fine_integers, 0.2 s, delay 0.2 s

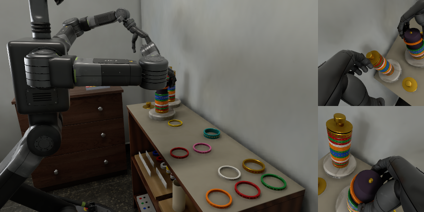R 528 109 181, -5 34 -94, 99 14 0, 64, tips 15 8 125, 21 88 125, 4 86 125, -13 80 122, -28 83 109. L 485 331 332, 0 0 -100, -86 51 0, 67, tips 15 -6 124, 21 -88 125, 4 -88 125, -13 -88 121, -27 -90 108. Base. Camera 119 -982 475, 32 89 -34, 94 -34 -1
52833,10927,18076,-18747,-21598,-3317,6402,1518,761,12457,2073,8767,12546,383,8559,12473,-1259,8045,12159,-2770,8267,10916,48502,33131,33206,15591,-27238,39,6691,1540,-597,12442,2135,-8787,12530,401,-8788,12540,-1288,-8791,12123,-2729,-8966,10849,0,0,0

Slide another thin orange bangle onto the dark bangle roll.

52820,10850,15476,-17208,-19856,-5465,4936,1517,2610,12306,2000,7493,12522,422,8181,12496,-1261,8090,12156,-2768,8318,10913,48502,33156,33183,15597,-27239,21,6721,1544,-617,12444,2158,-8793,12527,403,-8803,12537,-1287,-8808,12124,-2723,-8971,10846,-1,-14,-1
